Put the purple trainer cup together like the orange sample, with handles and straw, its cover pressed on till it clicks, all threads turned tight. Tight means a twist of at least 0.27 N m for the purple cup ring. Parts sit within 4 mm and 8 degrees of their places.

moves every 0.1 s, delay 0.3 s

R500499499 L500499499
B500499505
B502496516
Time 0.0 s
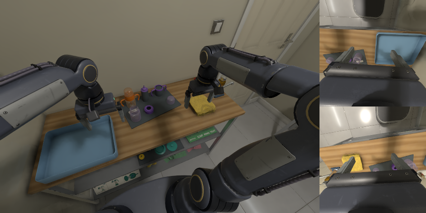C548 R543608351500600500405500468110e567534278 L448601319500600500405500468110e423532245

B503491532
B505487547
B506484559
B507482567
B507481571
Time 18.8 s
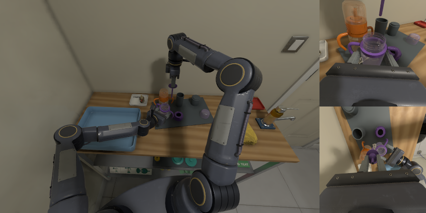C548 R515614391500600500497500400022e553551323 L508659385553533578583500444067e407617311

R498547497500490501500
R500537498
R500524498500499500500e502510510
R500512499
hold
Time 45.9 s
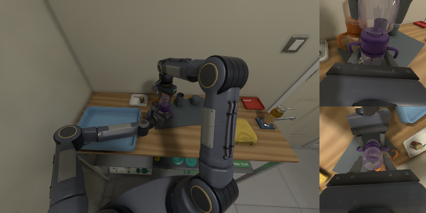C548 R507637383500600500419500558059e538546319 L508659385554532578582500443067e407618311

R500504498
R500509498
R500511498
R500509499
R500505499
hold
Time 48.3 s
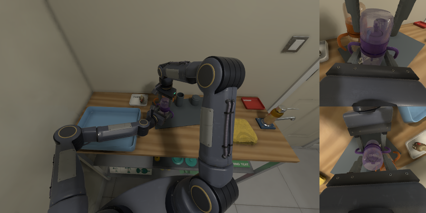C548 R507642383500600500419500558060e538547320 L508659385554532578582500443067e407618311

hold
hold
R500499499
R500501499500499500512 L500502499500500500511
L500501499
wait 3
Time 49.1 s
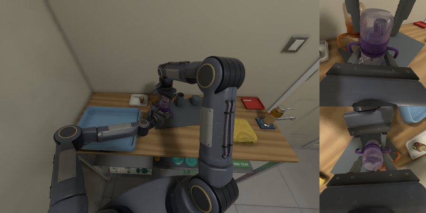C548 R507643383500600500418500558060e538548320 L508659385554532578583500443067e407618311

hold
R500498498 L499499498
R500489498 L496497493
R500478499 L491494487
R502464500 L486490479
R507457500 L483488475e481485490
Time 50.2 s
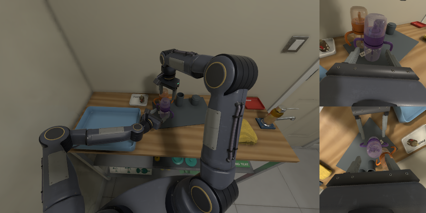C548 R511626384500600500418500558072e542543315 L501655374554532578582500443078e398613306

R504499500
hold
hold
hold
L500500499
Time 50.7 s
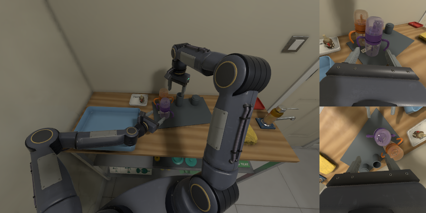C548 R522621386500600500418500558072e546543314 L497651368554532578582500443078e393610303

hold
hold
hold
hold
hold
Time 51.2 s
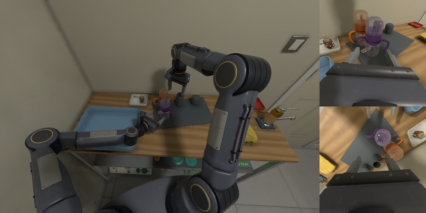C548 R522621386500600500418500558072e546543314 L497651368554532578582500443078e393610303

hold
hold
hold
hold
hold
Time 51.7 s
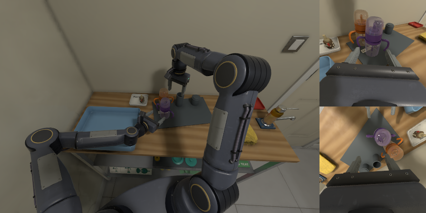C548 R522621386500600500418500558072e546543314 L497651368554532578582500443078e393610303

done
